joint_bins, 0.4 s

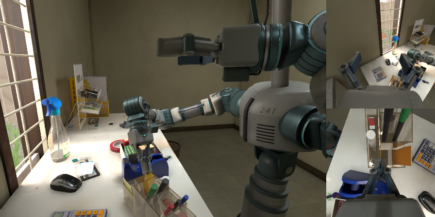R joints 77 23 -52 95 -92 94 -50, 516 -3 87, -13 50 -85, 92 39 9, 0. L joints 78 47 -12 129 -113 73 21, 511 189 442, 81 -58 -7, -58 -81 -11, 96. Torso joints 189. Base. Camera 598 492 429, -24 -93 -26, -97 24 3

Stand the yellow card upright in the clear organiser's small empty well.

128 128 128 128 128 128 128 40 128 128 128 128 128 128 128 255 128 128 128 128
